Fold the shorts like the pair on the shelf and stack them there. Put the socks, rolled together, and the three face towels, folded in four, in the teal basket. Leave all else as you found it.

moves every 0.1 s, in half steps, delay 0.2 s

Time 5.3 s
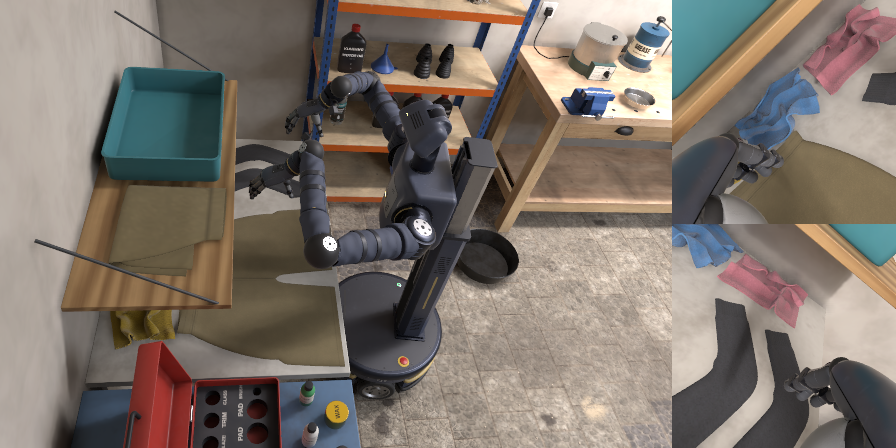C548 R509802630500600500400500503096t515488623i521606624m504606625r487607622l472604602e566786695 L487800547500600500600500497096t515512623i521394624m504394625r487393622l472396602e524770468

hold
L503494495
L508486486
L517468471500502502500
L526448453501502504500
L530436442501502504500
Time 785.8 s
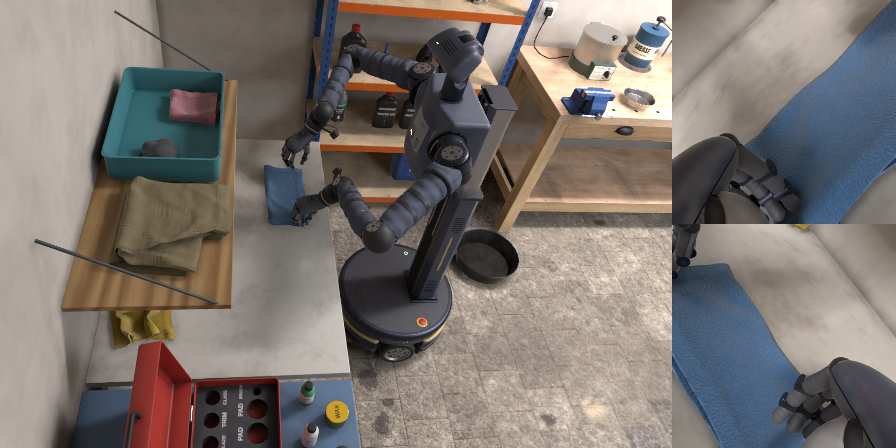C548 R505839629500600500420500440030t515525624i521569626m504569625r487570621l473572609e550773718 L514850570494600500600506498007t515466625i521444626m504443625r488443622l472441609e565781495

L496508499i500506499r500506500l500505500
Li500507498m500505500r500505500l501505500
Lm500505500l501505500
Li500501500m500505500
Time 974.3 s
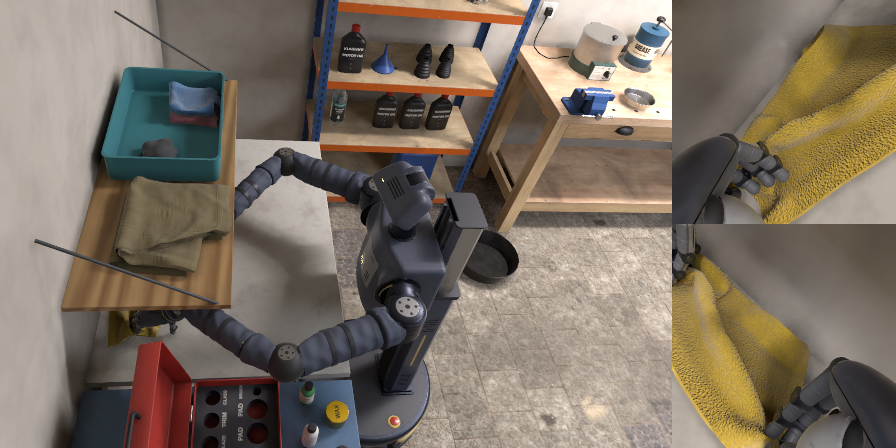C548 R420847508483598495406482472001t516539625i521555626m504554626r488548622l472549609e494800586 L416850451499600500597501475070t515495624i521412625m504408625r488408621l473410609e507797402

Lm500503501
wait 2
L500500500500500500500m500502500
L502500500501498504500
L504500497501496508500m500502500
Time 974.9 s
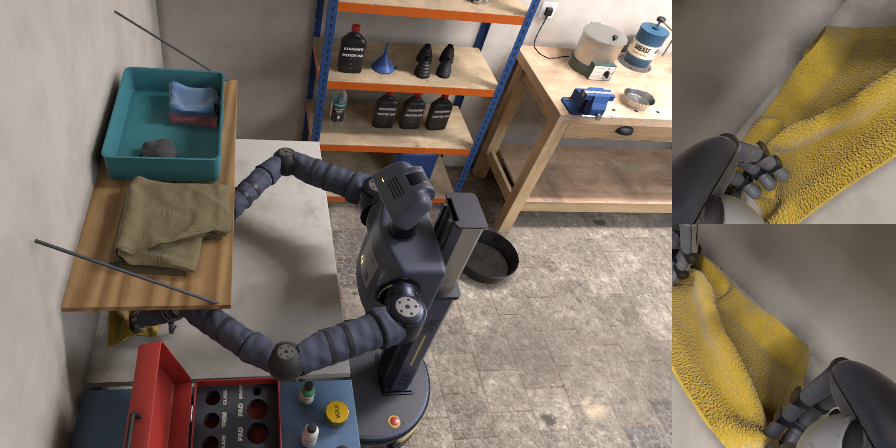C548 R420847508483598495406482472001t516539625i521555626m504554626r488548622l472549609e494800586 L415850451499600500597501475068t515495624i521412625m504411626r488412621l473410609e507797402

L506496497502496510500r500499500
L506490499504496511500
L504488499504496513500t500498500i500502500m500503499r500502500l500501500
L506490499502496512500t500490500i500511500m500510499r500511500l500511500
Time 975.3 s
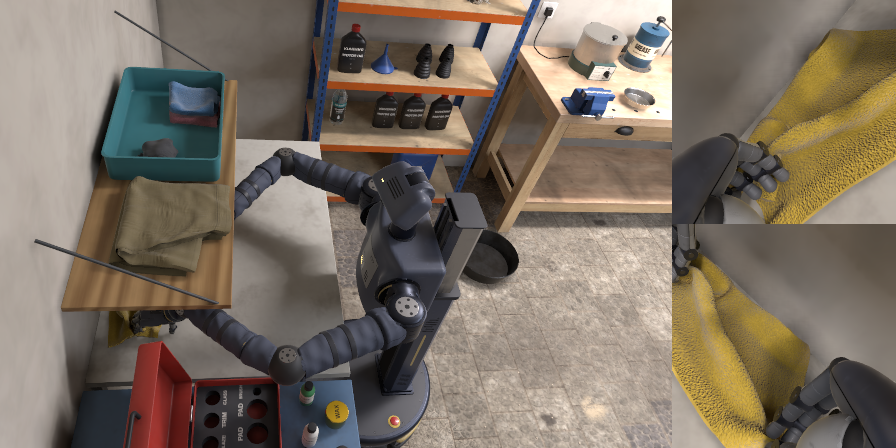C548 R420847508483598495406482472001t516539625i521555626m504554626r488548622l472549609e494800586 L416849451493600501597507477067t515495624i521412625m504413626r488412621l473410609e509797398

L508492499501494508500t500488500i500513500m500512500r500512500l500513500
L510494498501492506500t500488500i500512500m500512500r500512500l500512500
L510496498501492504500t500490500i500505500m500505500r500505500l500505500
L512496498500494502500t500497500i500505500m500504500r500505500l500504500
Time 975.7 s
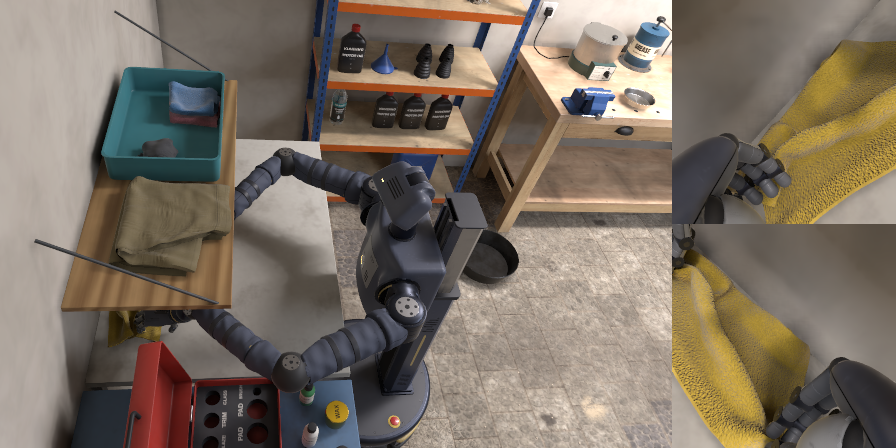C548 R420847508483598495406482472001t516539625i521555626m504554626r488548622l472549609e494800586 L417847451485599503597515481047t515485624i521423625m504423625r488422621l473421609e511797395

L511498496500494502500t500497500
L511498496500494502500i500501500m500501500
L511500496t500492498i500504499m500503499
L511498496500496500500t500498500i500501500m500501500
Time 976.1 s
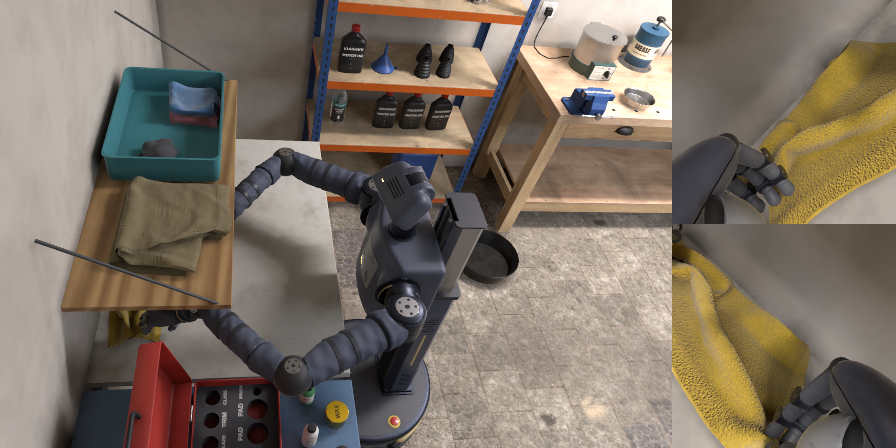C548 R420847508483598495406482472001t516539625i521555626m504554626r488548622l472549609e494800586 L419847450482598502597518486036t515479625i521428625m504429625r488428621l473426609e513797393

L511498496500494500500i500500501
L509498496500494500500i500499501
L509500496500496500500e505492493
hold
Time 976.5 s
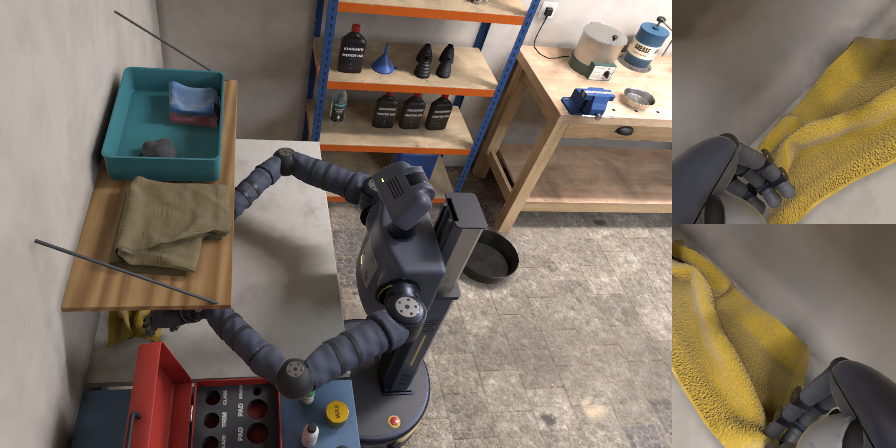C548 R420847508483598495406482472001t516539625i521555626m504554626r488548622l472549609e494800586 L421846449482598502598518490032t515477624i521429626m504430625r488429621l473426609e514797391

hold
hold
hold
hold
L502498500
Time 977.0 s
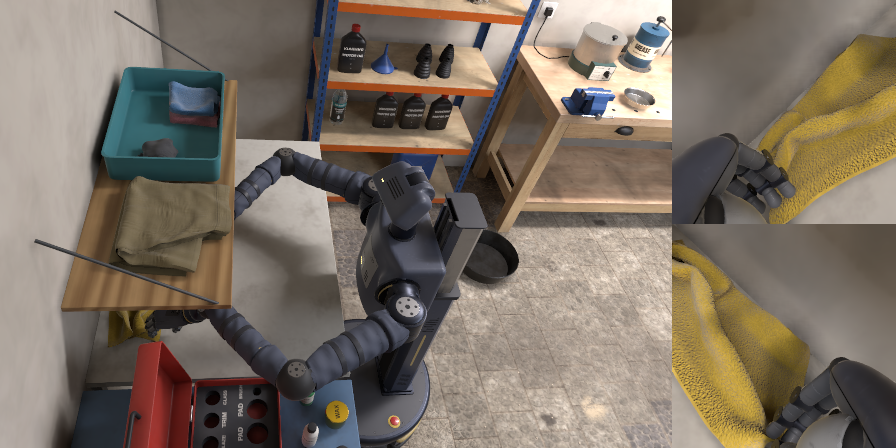C548 R420847508483598495406482472001t516539625i521555626m504554626r488548622l472549609e494800586 L422847449482598502598518491033t515477624i521429626m504429625r488429621l473426609e514796391

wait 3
L498500498500498500500
L494502499
L491502497500496498500
L491504496499496496500
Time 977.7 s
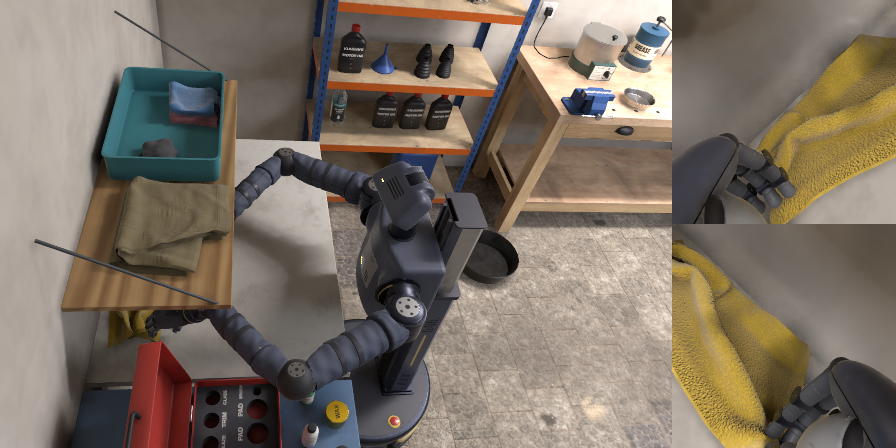C548 R420847508483598495406482472001t516539625i521555626m504554626r488548622l472549609e494800586 L422846449482598501598518492032t515477624i521429626m504429625r488429621l473426609e514796391

L489502496499496494500
L489504496501498494500
L491506497501498492500
L493508497500498488500
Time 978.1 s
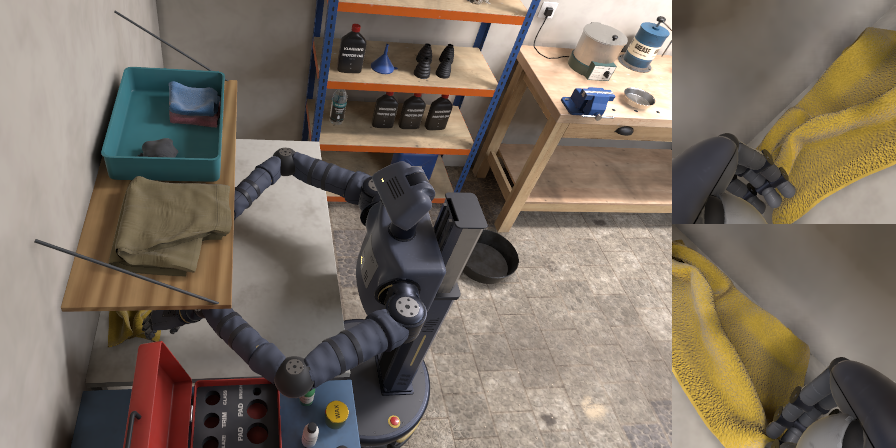C548 R420847508483598495406482472001t516539625i521555626m504554626r488548622l472549609e494800586 L420847448485599501599515494032t515477624i521429626m504429625r488429621l473426609e512796393

L494508499499500486500
L494508499499500486500
L496510499498500486500
L498506500499500492500
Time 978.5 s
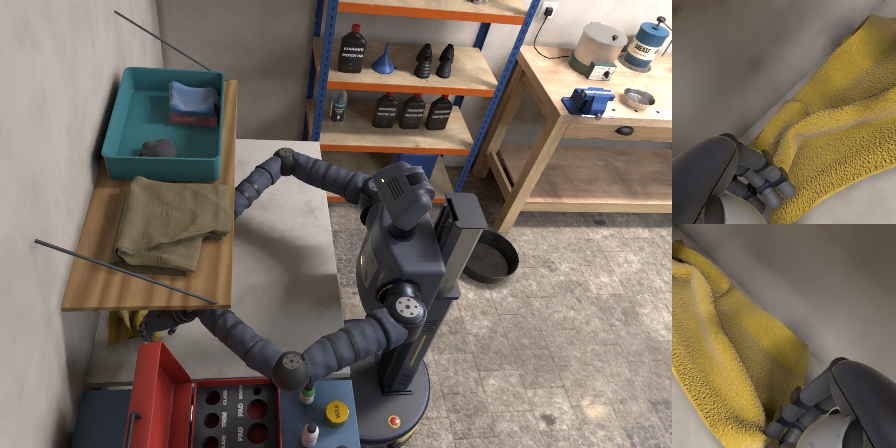C548 R420847508483598495406482472001t516539625i521555626m504554626r488548622l472549609e494800586 L419849447494600501600506495032t515477624i521429626m504430625r488429621l473426609e510796397

hold
hold
L502500500500500500500
L500504500
L500506500
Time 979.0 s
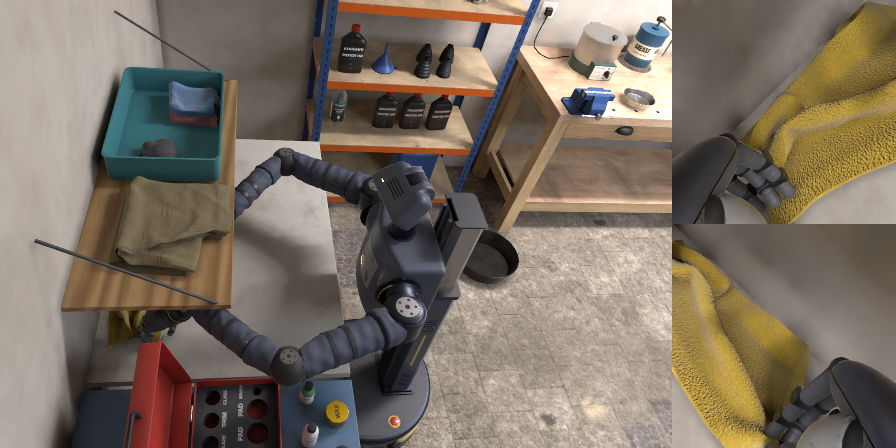C548 R420847508483598495406482472001t516539625i521555626m504554626r488548622l472549609e494800586 L419850447499600500600501495032t515477624i521429626m504430625r488429621l473426609e509796399

L500506500
L500508500m500499500
L500508500
L500510500
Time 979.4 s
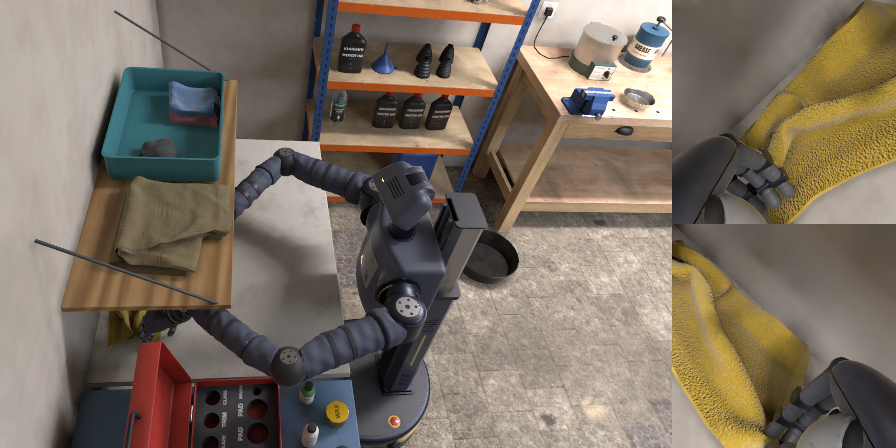C548 R420847508483598495406482472001t516539625i521555626m504554626r488548622l472549609e494800586 L418851447499600500600501495032t515477624i521430626m504430625r488429621l473426609e509797399

hold
L502508500i500499500
hold
Lm499498501
Li501499500
hold
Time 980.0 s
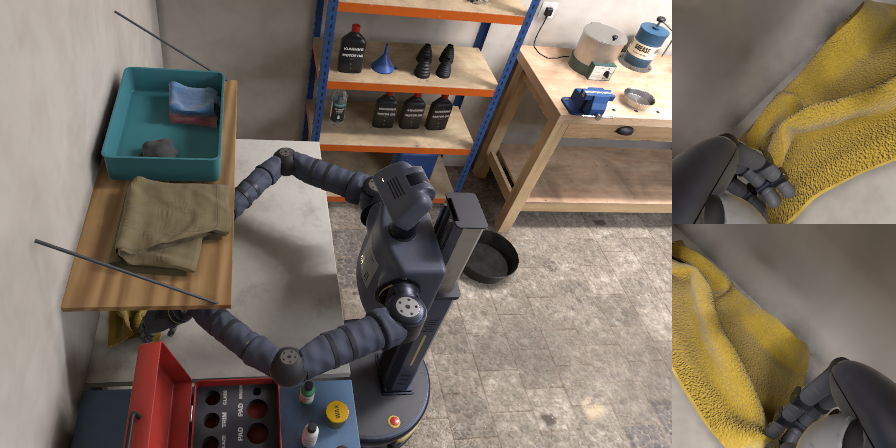C548 R420847508483598495406482472001t516539625i521555626m504554626r488548622l472549609e494800586 L418851447499600500600501495033t515477624i521429625m504430625r488429621l473426609e509797399

Lm500498501
R500500500 L506508499
R502500500 L512508498
R506500501 L522508498m500499501
R508498501 L530508499499500496500i500501500
R510498500 L532508498m500501501
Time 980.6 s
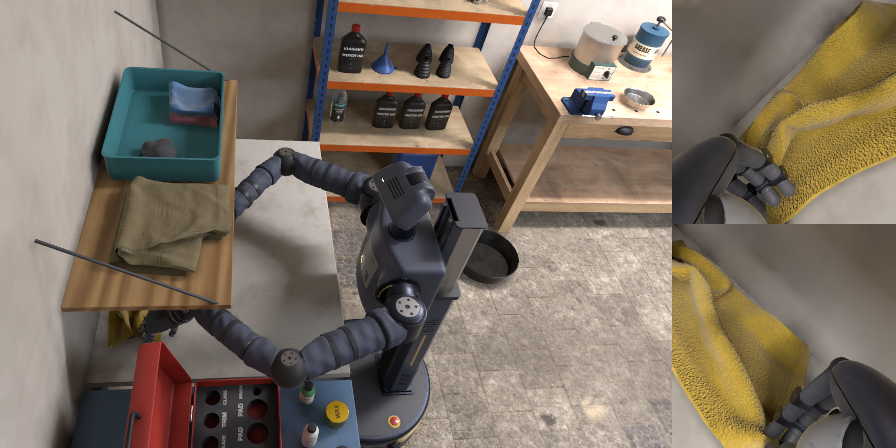C548 R420847508483598495406482472001t516539625i521555626m504554626r488548622l472549609e495800586 L420851447498600500600502495034t515477624i521428625m504427625r488429621l473426609e510797397

R512498500 L532508496499502496500i500502500
R513500502 L534508496m500502500
R513500502 L534508498m500502500
R514500501 L534508498i500502500
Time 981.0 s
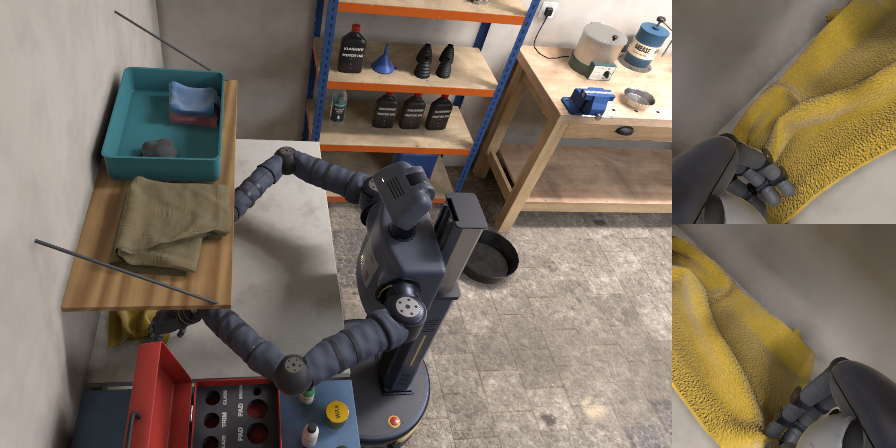C548 R423847508483598495406482472001t516539625i521555626m504554626r488548622l472549609e495800588 L427851447499600500600501494034t515477624i521429625m504428626r488429621l473426609e513796392

R514498501500500498500 L532508498499500496500
R514498501 L532508498m500501500
R514498501 L534508498m500501500e513492481
R516500501 L534508498
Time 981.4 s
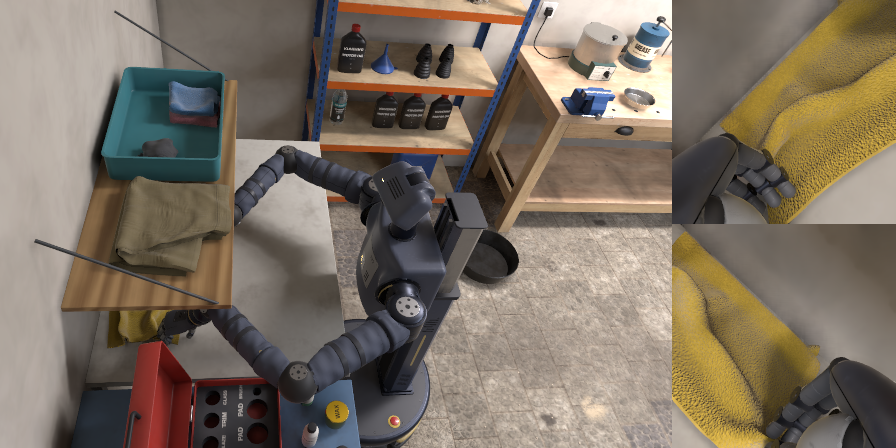C548 R426846508483598495406483472001t516539625i521555626m504554626r488548622l472549609e496800589 L433851447500600500600500494033t515477624i521429625m504429626r488429621l473426609e516796388

R518500501 L534508498m500501500
R520500500 L532508498
R520500500 L532508498
R520500500 L534508498
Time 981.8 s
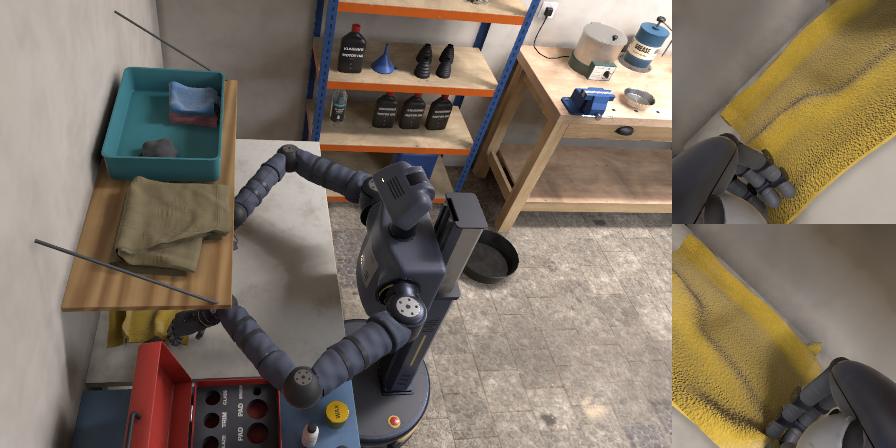C548 R430846509483598495406482472001t516539625i521555626m504554626r488548622l472549609e497801591 L440851447500600500600500494032t515477624i521430625m504429625r488429621l473426609e519795385

R521498502 L535508500
R523498502 L535508500i499501500
R525500502 L533506500
R527502501e506496509 L532506498
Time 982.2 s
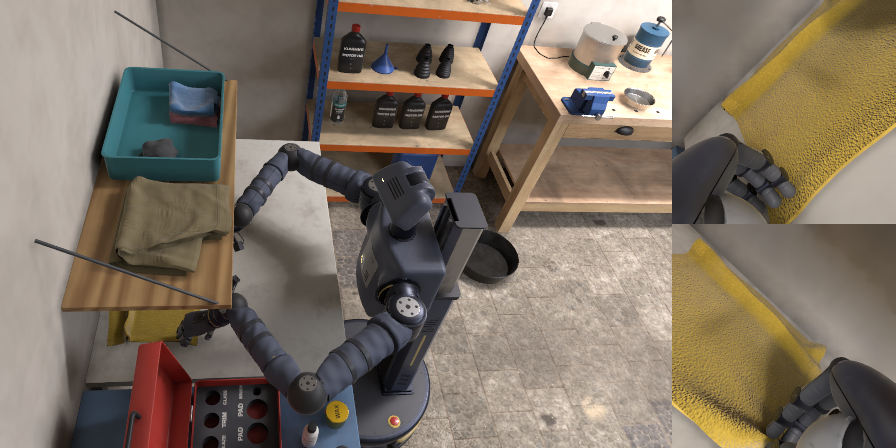C548 R435846509483598495406482472001t516539625i521555626m504554626r488548622l472549609e498801593 L446851447500600500600500494032t515477624i521429626m504430625r488429621l473426609e521795382

R525500502e506490511 L530508499
R516498501e503498504 L524508500
R510500500e503502504 L516506499i501501499
hold
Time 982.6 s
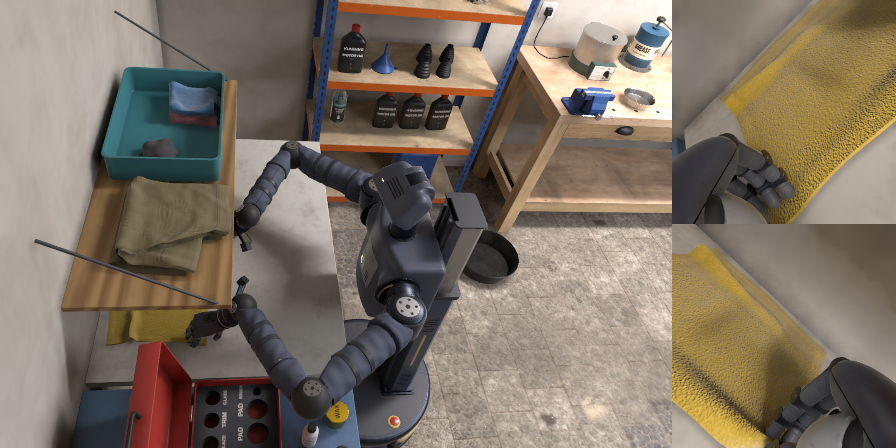C548 R440846509483598495406482472001t516539625i521555626m504554626r488548622l472549609e500800595 L452851447500600500600500494032t515477624i520429626m504430625r488429621l473426609e524795379

R500500500
Lm500500501
Lm500499501
Li500500501
R500500500 L504502499
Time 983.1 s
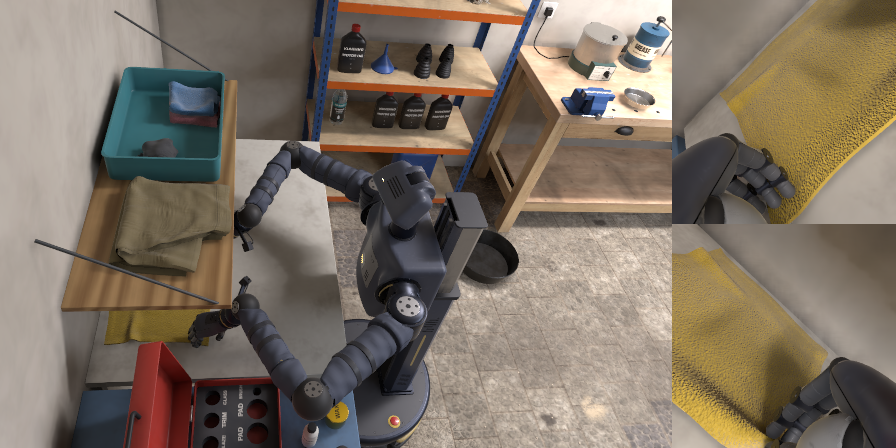C548 R440846509484598495406483472001t516539625i521555626m504554626r488548622l472549609e500800595 L453851447500600500600500494032t515477624i521430625m504430625r488429621l473426609e524795379

L504498499500500500500
L502494500500500502500
L500490500501500504500
L500488500501502504500
L500488500501502504500m500500499
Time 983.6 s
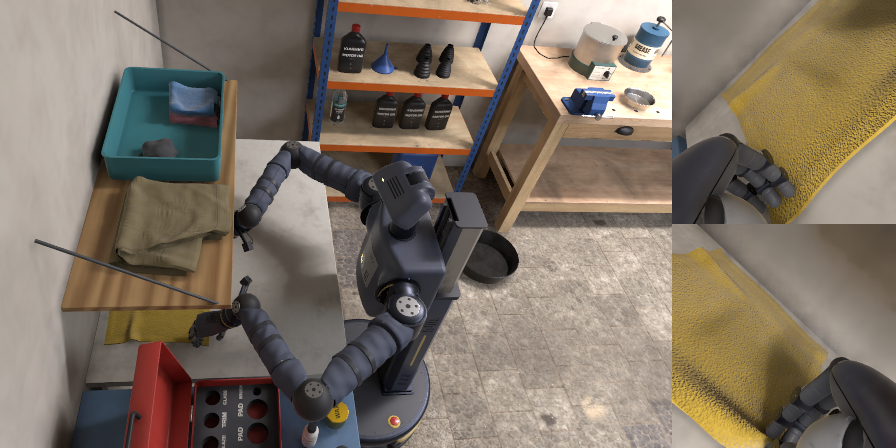C548 R440846509484598495406483472001t516539625i521555626m504554626r488548622l472549609e500800595 L453850447499600500600501494033t515477624i521429626m504429626r488429621l473426609e525795378

L500488500501502504500
L498490498501502504500
L494494499
L489498498500502502500
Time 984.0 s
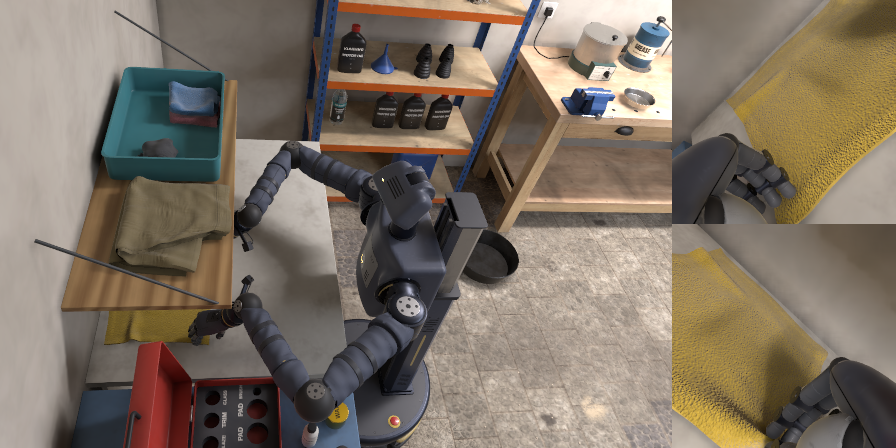C548 R440846509484598495406483472001t516539625i521555626m504554626r488548622l472549609e500800595 L453848447496600500600504492033t515477624i521430626m504429625r488429621l473426609e525794377

L489498498500504502500
L489500498
L489500498500502500500
L487500498500502500500
